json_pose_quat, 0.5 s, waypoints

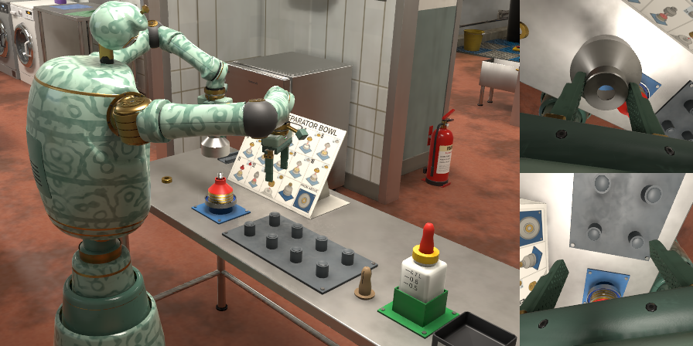R 474 -242 193, 0 1 -100, -81 -58 -1, 97. L 444 107 214, 0 0 -100, 50 -87 0, 48. Base. Camera -401 -1679 873, 46 80 -38, 87 -49 1
{"right": {"position": [0.474, -0.242, 0.193], "rotation": [0.003, -0.889, 0.457, 0.001], "gripper": 0.097}, "left": {"position": [0.444, 0.107, 0.214], "rotation": [0.001, -0.966, -0.258, -0.002], "gripper": 0.048}, "base": [0.000, 0.000, 0.000]}

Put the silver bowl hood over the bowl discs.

{"right": {"position": [0.473, -0.242, 0.194]}, "left": {"position": [0.398, -0.030, 0.204], "rotation": [-0.002, -0.967, -0.254, 0.001], "gripper": 0.038}, "base": [0.000, 0.000, -0.001]}
